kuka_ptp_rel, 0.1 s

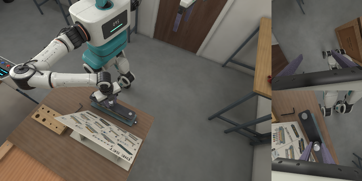R joints 121 68 -124 120 -82 81 -115, 382 -316 141, 1 0 -100, 29 96 0, 39. L joints -21 131 37 99 -51 93 -150, 407 330 346, 0 0 -100, 0 -100 0, 128. Torso joints 329. Base. Camera 686 -488 910, -28 38 -88, 76 64 4

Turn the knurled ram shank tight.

R: PTP_REL {A1 -0.21, A2 -0.35, A3 0.17, A4 -0.08, A5 -0.05, A6 0.30, A7 -2.21}
